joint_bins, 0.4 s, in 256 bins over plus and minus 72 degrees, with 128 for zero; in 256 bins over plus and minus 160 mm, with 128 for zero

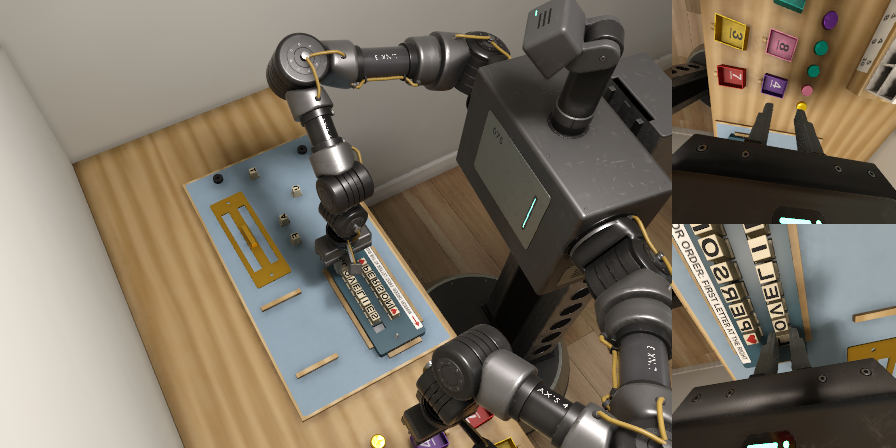R joints 106 8 -118 116 -60 3 -84, 426 -83 869, 0 0 -100, 99 15 0, 16. L joints 128 49 -122 128 -74 18 83, 420 330 998, 0 0 -100, 99 13 0, 31. Torso joints 696. Base. Camera 655 539 2061, -18 -51 -84, -94 34 -1

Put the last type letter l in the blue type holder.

127 128 127 128 128 127 128 0 128 128 128 128 128 128 128 71 128 128 128 128
